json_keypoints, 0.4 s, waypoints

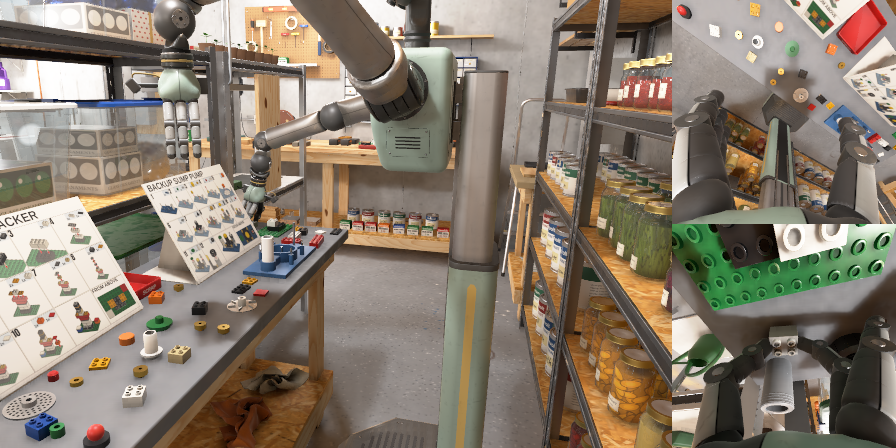R 699 -430 27, 20 -5 -98, 16 99 -1, 25, tips 0 -22 144, 23 92 138, 0 21 146, -23 94 136. L 464 387 398, 0 -1 -100, 54 -84 0, 126, tips 0 76 145, 23 -74 147, 0 -74 147, -23 -74 147. Base. Camera -94 1280 502, 25 -93 -25, -96 -26 1
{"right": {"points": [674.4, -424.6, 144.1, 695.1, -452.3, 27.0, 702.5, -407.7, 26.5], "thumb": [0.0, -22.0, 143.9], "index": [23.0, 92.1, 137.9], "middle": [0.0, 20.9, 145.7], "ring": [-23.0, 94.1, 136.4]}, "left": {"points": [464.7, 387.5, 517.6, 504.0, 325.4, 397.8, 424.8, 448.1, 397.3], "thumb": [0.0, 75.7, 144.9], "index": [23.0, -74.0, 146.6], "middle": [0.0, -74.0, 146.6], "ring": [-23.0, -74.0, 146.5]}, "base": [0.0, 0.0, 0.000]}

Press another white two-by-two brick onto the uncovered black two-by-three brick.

{"right": {"points": [670.1, -421.0, 179.9, 689.2, -444.2, 62.7, 698.1, -414.9, 62.4], "thumb": [0.0, 1.9, 134.0], "index": [23.0, 84.6, 142.3], "middle": [0.0, -14.6, 127.3], "ring": [-23.0, 84.9, 142.2]}, "left": {"points": [463.4, 387.1, 517.7, 502.5, 325.0, 397.8, 424.8, 448.8, 397.5]}, "base": [0.2, 0.6, 0.000]}
